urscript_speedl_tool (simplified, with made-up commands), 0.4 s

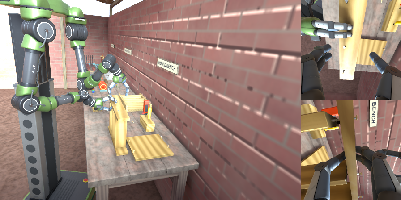R -217 477 1299, 94 -2 34, 0 -100 -6, 11, tips 0 -14 144, 12 14 146, -12 14 146. L -186 395 1256, -2 100 5, 94 0 34, 94, tips 0 56 145, 12 -55 146, -12 -56 146. Base. Camera 745, 3 31 95, 100 -8 0

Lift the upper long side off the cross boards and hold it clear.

right: speedl(in_tool([-0.001, 0.000, 0.000, 0.00, 0.00, 0.00]), a=5)
right: rq_move(255)
right: set_thumb([0.000, 0.000, 0.000])
right: set_index([0.000, 0.000, 0.000])
right: set_middle([0.000, 0.000, 0.000])
left: speedl(in_tool([-0.014, -0.004, 0.055, 0.00, 0.00, 0.00]), a=5)
left: rq_move(64)
left: set_thumb([0.000, 0.000, 0.000])
left: set_index([0.000, 0.000, 0.000])
left: set_middle([0.000, 0.000, 0.000])
set_base([0.000, 0.000, 0.000])
